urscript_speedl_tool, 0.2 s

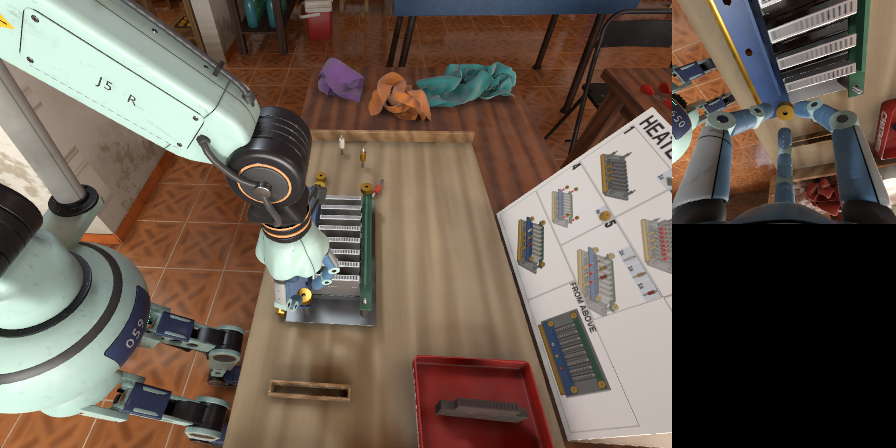R -68 457 254, 0 100 0, 63 0 -78, 29, tips 0 -23 147, 21 10 147, -18 12 146. Base. Camera 566, -3 77 64, 100 3 0

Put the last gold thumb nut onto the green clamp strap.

speedl(in_tool([0.103, -0.111, -0.067, -0.03, -0.03, -0.79]), a=5)
rq_move(201)
set_thumb([0.000, 0.000, 0.000])
set_index([0.000, 0.008, 0.000])
set_middle([-0.005, 0.000, 0.000])
set_base([0.000, 0.000, 0.00])
